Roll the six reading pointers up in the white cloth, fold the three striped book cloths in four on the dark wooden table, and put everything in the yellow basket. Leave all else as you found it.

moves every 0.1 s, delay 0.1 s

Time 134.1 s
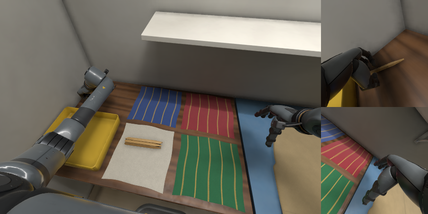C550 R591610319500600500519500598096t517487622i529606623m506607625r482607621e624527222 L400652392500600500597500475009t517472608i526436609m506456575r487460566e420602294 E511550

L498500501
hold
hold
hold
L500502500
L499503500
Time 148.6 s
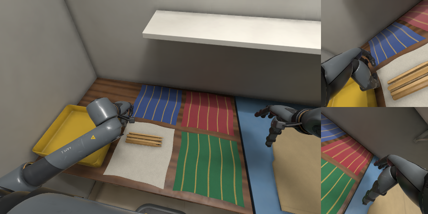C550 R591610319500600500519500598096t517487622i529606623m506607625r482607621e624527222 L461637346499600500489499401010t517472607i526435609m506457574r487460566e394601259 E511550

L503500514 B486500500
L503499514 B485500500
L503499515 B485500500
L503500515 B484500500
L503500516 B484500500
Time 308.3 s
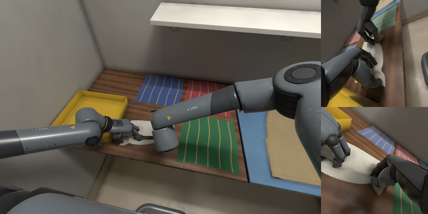C550 R497653332489599500516502599000t518543621i524557625m506554622r486543556e569549304 L459654331500600500409500458045t517484623i526423624m506423624r487460566e378564271 E511550

L502506501i500504500
L502506501i500504500m500504500
L503507502i500504500m500504500
L503507502t501495500i500504500m500504500
L502507501500500499500i500504500m500504500
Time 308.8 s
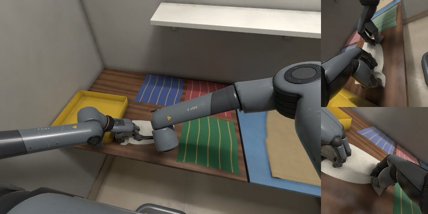C550 R497653332489599500516502599000t518543621i524557625m506554622r486543556e569549304 L461654332500600500409500458038t516484623i526429624m506429624r487460566e378565272 E511550

L502507502i500503500m500504500
L503507502i500504500
L503507502500500498500m500504500
L503507502t501498500i500503500
L503507502i500503500m500504500
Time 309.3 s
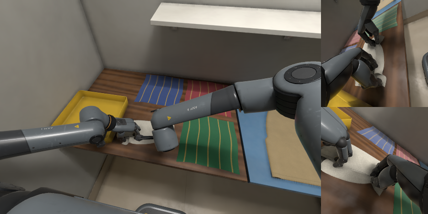C550 R497653332489599500516502599000t518543621i524557625m506554622r486543556e569549304 L462654333500600500409500459034t516485623i525435624m506435624r487460566e379567273 E511550

L503507502500500498500i500503500m500504500
L503507502t501496500i500503500
L502507501i500503500m500504500
Li500503500
Lt501495500i500503500m500504500
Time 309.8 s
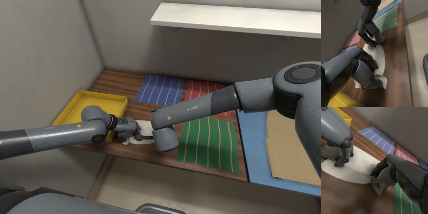C550 R497653332489599500516502599000t518543621i524557625m506554622r486543556e569549304 L464654333500600500409500459033t516489623i525440624m506441624r487460566e379568273 E511550

Li500503500m500504500
Li500503500
Li500504500m500504500
L499507500500500498500m500504500
Li500504500m500504500
Li500504500m500504500
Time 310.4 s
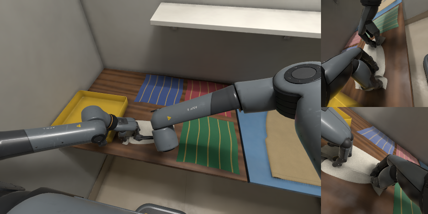C550 R497653332489599500516502599000t518543621i524557625m506554622r486543556e569549304 L464654333501600500409501459027t516490623i524445624m506447624r487460566e379568273 E511550

Li500504500m500504500
Li500505499m500504500
L499508499500499499500i500505499
L498508499t501485499m500503498
Lt502474497i499508497m500507496r500500497
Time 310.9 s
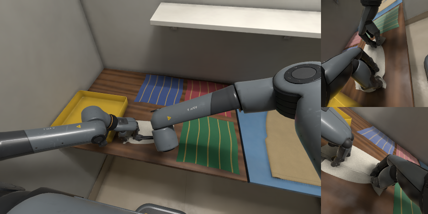C550 R497653332489599500516502599000t518543621i524557625m506554622r486543556e569549304 L464654334501600501409502458022t516490623i524450624m506452624r487460566e379569273 E511550

Lt503465493i499513494m500511493
Lt503470493i499514494m500512494r500500497
Lt503478494i499513495r500500497
Lr500500497
Lt503479494
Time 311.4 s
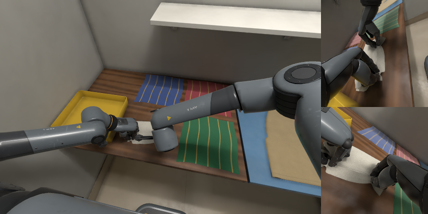C550 R497653331489599500516502599000t518543621i524557625m506554622r486543556e569549304 L464654333502600501409502459000t517471622i523456623m506455623r487460562e379569273 E511550

Lt503478493r500500497
hold
L498507499499500501500r500499497
L498507499498500502500
L498508500498500502500
L498508500498500503500r500499499
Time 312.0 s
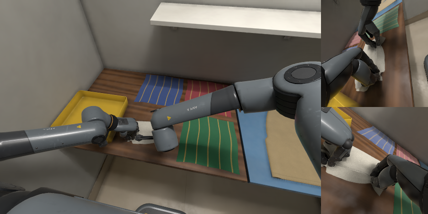C550 R497653331489599500516502599000t518543621i524557625m506554622r486543556e569549304 L464654333501600501409501459000t517471622i523456623m506455623r487459558e379569273 E511550

Lt503477492
Lt503477493r500499499
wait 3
L497507499
R501501501499500500500 L497506499498499500500
R501499502498500500500 L498504500t503477492
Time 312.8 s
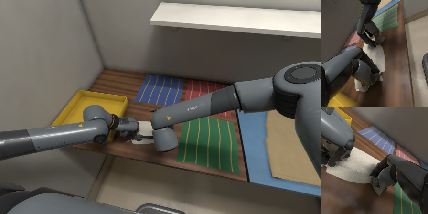C550 R497653332489599500516502599000t518543621i524557625m506554622r486543556e569549304 L464654334498600500409498459000t517470622i523456623m506455623r486458556e380570274 E511550

R501498502 L498502500498499500500
R501496503498500500500 L498499501498499500500
R501495502498500500500 L499496501497499500500
R501495502498500500500 L500494502497500500500
R501495502497500500500 L500492502497500500500
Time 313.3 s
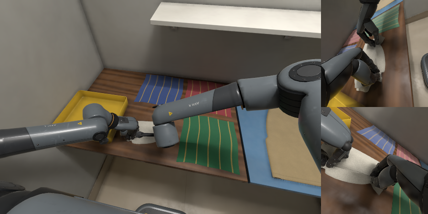C550 R498651332489599497516505599000t518543621i524557625m506554622r486543556e570548303 L464653333499600496410497458000t517470622i523456623m506455623r486458556e380568274 E511550

R501494503496500501500 L500492503497499500500
R501494503496500501500 L500492504497499501500
R501494503497500501500 L500493504496498501500
R500495504497500501500 L501493504496498501500
R500495504496500501500 L501494504496498501500
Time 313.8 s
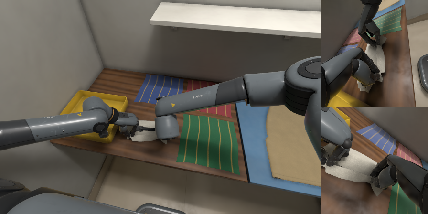C550 R498648333488599491516511598000t518543621i524557625m506554622r486543556e572546303 L464649335498599490410494456000t517470622i523456623m506455623r486458556e380566276 E511550

R501495503496500501500 L501494505496498501500
R501496503496500501500 L500494505496498501500
R501496503496500501500 L500494505497498501500
R501496503496500501500 L501495505496498501500
R501496503496500501500 L501495505496499502500
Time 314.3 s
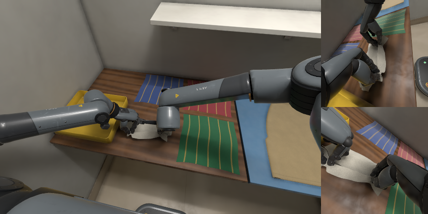C550 R498645335486598483515519597000t518543621i524557625m506554622r486543556e574545302 L465645337497599483412490453000t517470622i523456623m506455623r486458556e381566279 E511550

R501496503496500501500 L501495505496499502500
R501496502496500501500 L501496504496498501500
R501496502496500501500 L500496504496498501500
R500496503495500501500 L500495504496498502500
R501496503495500500500i499485494 L501495505496498502500
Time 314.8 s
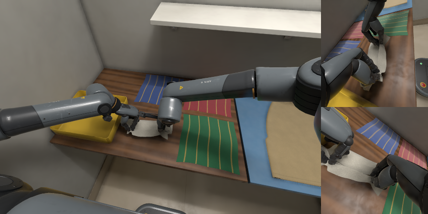C550 R498643336485596476515526595000t518543621i524557625m506554622r486543556e576545301 L465643340496597475414484451000t517470622i523456623m506455623r486458556e383567283 E511550

R501496503496500500500 L501496504495498502500
R501496503496500501500 L500496504495499501500
R501496503496500501500 L500496504495499501500
R501497503496500501500 L501496504496498502500
R501497502496500501500 L500497504496498502500
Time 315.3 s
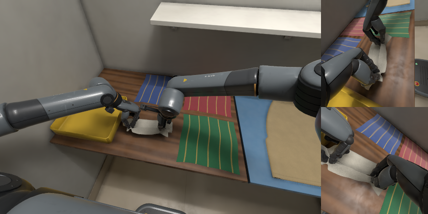C550 R499641337484593468515534593000t518543621i524557625m506554622r486543556e577545301 L465640342494594467416477450000t517470622i523456623m506455623r486458556e385568286 E511550

R501497502497500501500 L500498504497499501500
R501497502497500501500 L500498503497499501500
L500498502497499501500
R500499501498500500500 L500498501498499501500
L500499501
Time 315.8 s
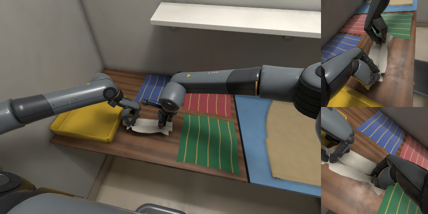C550 R499639338482591463514540591000t518543621i524557625m506554622r486543556e578547301 L465639343493592460418472450000t517470622i523456623m506455623r486458556e387569289 E511550

R500499500
L500500500499500500500
hold
hold
R501500501499500500500 L500499501
